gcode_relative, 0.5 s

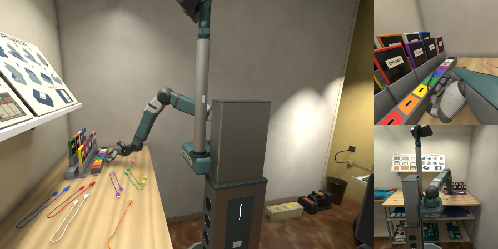R 401 619 27, -16 77 -61, 98 20 0, 3, tips 18 34 104, 18 61 105, 7 43 71. Base. Camera -778 461 501, 93 -30 -20, -30 -95 3

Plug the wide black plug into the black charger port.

G91 G1 X-1.5 Y8.2 Z-7.9 A-0.1 B0.0 C0.4 S11.2
M100 (thumb) -0.5 0.5 -0.9
M100 (middle) 0.0 -0.1 0.7
